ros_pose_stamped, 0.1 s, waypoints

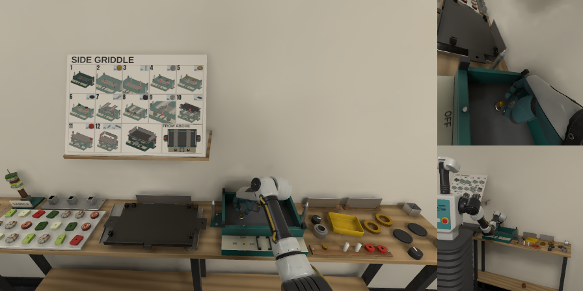R 625 -252 53, 9 5 -99, 81 57 10, 17, tips 21 34 123, 24 66 125, 7 66 125, -10 40 65, -21 39 59. Base. Head -13 28. Camera 90 -27 680, 85 -20 -49, -23 -97 0
pose: {position: {x: 0.6254, y: -0.2517, z: 0.0527}, orientation: {x: 0.460, y: 0.886, z: 0.044, w: 0.029}}
gripper: {position: 0.0173}
thumb: {thumb_x: 0.0207, thumb_y: 0.0338, thumb_z: 0.1233}
index: {index_x: 0.0235, index_y: 0.0660, index_z: 0.1254}
middle: {middle_x: 0.0068, middle_y: 0.0661, middle_z: 0.1254}
ring: {ring_x: -0.0097, ring_y: 0.0402, ring_z: 0.0655}
little: {little_x: -0.0211, little_y: 0.0387, little_z: 0.0593}
base: {forward: 0.0000, left: 0.0000, turn_left: 0.000}
head: {pan: -0.228, tilt: 0.491}

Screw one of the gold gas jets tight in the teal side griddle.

pose: {position: {x: 0.6160, y: -0.2435, z: 0.0456}, orientation: {x: 0.459, y: 0.888, z: 0.026, w: 0.011}}
gripper: {position: 0.0265}
thumb: {thumb_x: 0.0298, thumb_y: 0.0258, thumb_z: 0.1240}
index: {index_x: 0.0235, index_y: 0.0683, index_z: 0.1254}
middle: {middle_x: 0.0068, middle_y: 0.0677, middle_z: 0.1254}
ring: {ring_x: -0.0097, ring_y: 0.0402, ring_z: 0.0663}
little: {little_x: -0.0209, little_y: 0.0390, little_z: 0.0590}
base: {forward: -0.0008, left: 0.0009, turn_left: 0.000}
